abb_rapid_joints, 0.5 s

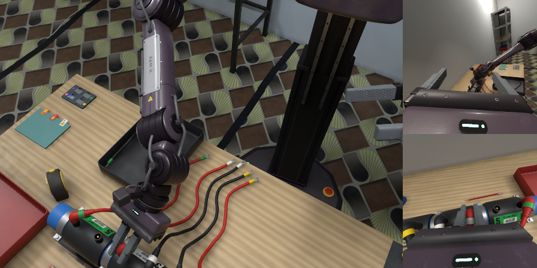R joints 41 34 -61 69 -8 -48 -98, 700 -264 124, 70 -23 -67, -30 -95 0, 17. L joints 6 66 -13 130 -22 16 -137, 465 77 464, 41 -91 -7, -85 -36 -38, 110. Torso joints 923. Camera 889 -1 875, -56 -24 -79, -39 92 0
T_ROB_R: MoveAbsJ [41.1,34.1,-61.2,69.5,-7.8,-48.2,-97.7], vmax, fine, tool0;
T_ROB_R: g_MoveTo 16.9;
T_ROB_L: MoveAbsJ [6.1,66.2,-12.9,130.2,-22.5,16.2,-137.1], vmax, fine, tool0;
T_ROB_L: g_MoveTo 110.0;
Set_torso [922.9];

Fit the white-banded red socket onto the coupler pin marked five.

T_ROB_R: MoveAbsJ [40.9,36.8,-58.3,73.5,-10.2,-51.3,-96.2], vmax, fine, tool0;
T_ROB_R: g_MoveTo 0.0;
T_ROB_L: MoveAbsJ [6.6,65.9,-13.4,129.8,-22.8,16.2,-137.2], vmax, fine, tool0;
